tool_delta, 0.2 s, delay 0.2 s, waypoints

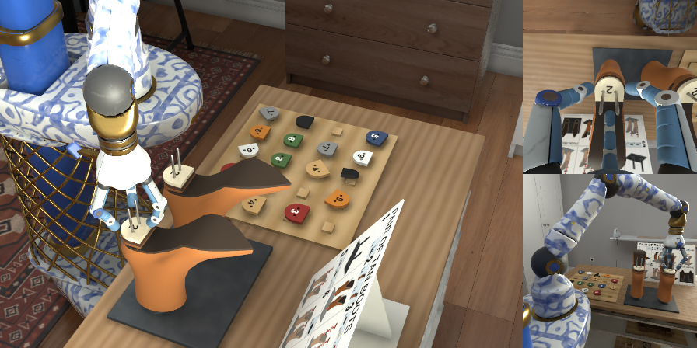R -233 865 880, 0 100 -2, 79 1 62, 53, tips 0 -35 146, 30 17 146, -30 17 147. Base. Camera 1100, -1 66 75, 100 2 0

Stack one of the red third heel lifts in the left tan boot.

R499548431500500501502t500500500i501501500m499501500 B501500500
